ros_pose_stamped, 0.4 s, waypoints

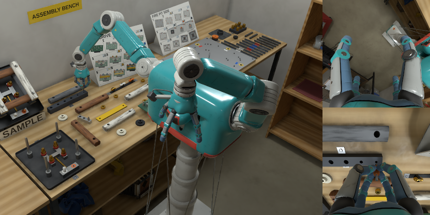R 110 -726 74, -1 0 -100, -71 71 0, 6, tips 0 -9 121, 10 0 122, 0 11 122, -10 0 122. L 433 237 576, 1 0 -100, 0 -100 0, 126, tips 0 73 123, 73 0 123, 0 -73 123, -73 0 123. Base. Camera 1054 687 1240, -60 -51 -62, -68 73 6
right_pose: {position: {x: 0.1098, y: -0.7257, z: 0.0745}, orientation: {x: 0.383, y: -0.924, z: 0.001, w: 0.004}}
right_gripper: {position: 0.0062}
right_thumb: {thumb_x: 0.0000, thumb_y: -0.0089, thumb_z: 0.1214}
right_index: {index_x: 0.0095, index_y: 0.0000, index_z: 0.1221}
right_middle: {middle_x: 0.0000, middle_y: 0.0107, middle_z: 0.1220}
right_ring: {ring_x: -0.0101, ring_y: 0.0000, ring_z: 0.1221}
left_pose: {position: {x: 0.4331, y: 0.2365, z: 0.5762}, orientation: {x: 1.000, y: 0.000, z: 0.003, w: 0.001}}
left_gripper: {position: 0.1261}
left_thumb: {thumb_x: 0.0000, thumb_y: 0.0727, thumb_z: 0.1231}
left_index: {index_x: 0.0728, index_y: 0.0000, index_z: 0.1231}
left_middle: {middle_x: 0.0000, middle_y: -0.0728, middle_z: 0.1231}
left_ring: {ring_x: -0.0728, ring_y: 0.0000, ring_z: 0.1231}
base: {forward: 0.0000, left: 0.0000, turn_left: 0.000}

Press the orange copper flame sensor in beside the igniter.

right_pose: {position: {x: 0.1206, y: -0.7149, z: 0.1644}, orientation: {x: 0.418, y: -0.908, z: 0.000, w: 0.003}}
right_gripper: {position: 0.0000}
right_thumb: {thumb_x: 0.0000, thumb_y: 0.0219, thumb_z: 0.0917}
right_index: {index_x: -0.0324, index_y: 0.0000, index_z: 0.0726}
right_middle: {middle_x: 0.0000, middle_y: -0.0305, middle_z: 0.0741}
right_ring: {ring_x: 0.0318, ring_y: 0.0000, ring_z: 0.0728}
left_pose: {position: {x: 0.4330, y: 0.2368, z: 0.5762}, orientation: {x: 1.000, y: 0.000, z: 0.002, w: 0.001}}
base: {forward: 0.0001, left: 0.0000, turn_left: 0.000}
